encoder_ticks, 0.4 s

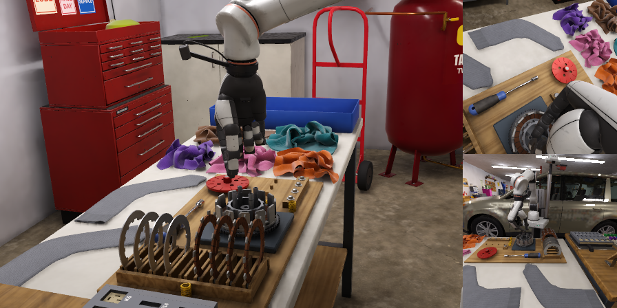R joints -12 25 84 -26 77 37, 646 160 157, -34 39 -86, 62 -59 -51, 0, tips 21 54 176, 23 78 177, 9 62 104, -14 57 93, -30 56 84. Torso joints 453. Base. Camera 11 933 506, 61 -74 -30, -78 -63 -4
1909,2333,3004,1750,2928,2470,0,21,54,176,23,78,177,9,62,104,-14,57,93,-30,56,84,453,0,0,2048

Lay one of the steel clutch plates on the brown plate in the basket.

1745,2272,3089,1620,2742,2486,0,21,52,177,22,82,179,9,62,105,-14,57,94,-30,56,85,453,0,0,2048
